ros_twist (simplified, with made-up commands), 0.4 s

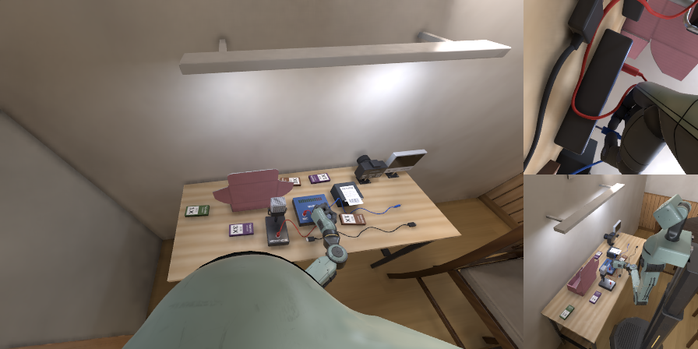R 461 -421 75, 59 -77 -26, 80 60 3, 0, tips 21 42 129, 25 66 132, 8 55 75, -14 52 67. Base. Camera 105 -14 852, 63 -12 -77, -19 -98 0

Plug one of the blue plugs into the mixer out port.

twist: {linear: {x: 0.000, y: -0.001, z: -0.013}, angular: {x: 0.00, y: 0.00, z: 0.00}}
gripper: {position: 0.000}
thumb: {thumb_x: 0.002, thumb_y: 0.009, thumb_z: -0.004}
index: {index_x: 0.002, index_y: -0.008, index_z: -0.004}
middle: {middle_x: 0.000, middle_y: -0.003, middle_z: 0.003}
ring: {ring_x: 0.000, ring_y: 0.000, ring_z: 0.003}
cmd_vel: {linear: {x: 0.000, y: 0.000}, angular: {z: 0.000}}
